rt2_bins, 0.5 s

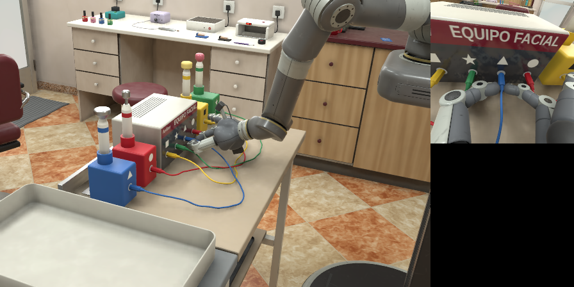R 661 189 41, 91 -4 -42, -1 -100 7, 6, tips 0 -17 158, 30 124 157, 0 13 160, -30 124 158. Camera 78 1376 651, 36 -83 -42, -91 -42 5

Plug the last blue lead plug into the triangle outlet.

0 134 128 129 128 128 128 255 128 127 129 128 126 129 128 129 129 128 125 131
